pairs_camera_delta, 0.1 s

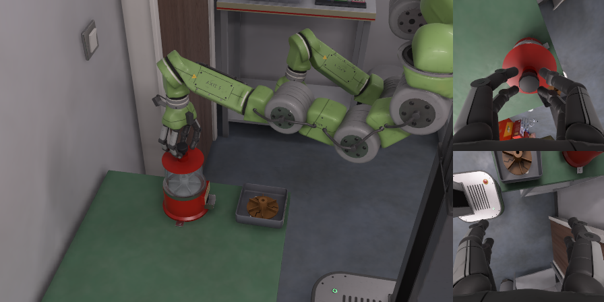R 169 -92 1677, -19 81 55, -93 -32 15, 126, tips 18 -74 147, 18 74 147, -18 74 147, -18 -74 147. L -126 -11 1531, 1 76 65, 65 -50 58, 33, tips 18 25 147, 18 -25 147, -18 -25 147, -18 25 147. Base. Camera 1212, -1 -76 -65

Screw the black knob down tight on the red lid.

R: position x=+0 y=+0 z=+0 | L: position x=+1 y=+0 z=+0 rotation rx=+0.0 ry=-22.0 rz=-18.8 grip=-1 index index_x=+0 index_y=+0 index_z=+0 middle middle_x=+0 middle_y=+0 middle_z=+0 ring ring_x=+0 ring_y=+0 ring_z=+0 | base forward=+0 left=+0 turn_left=+0.0
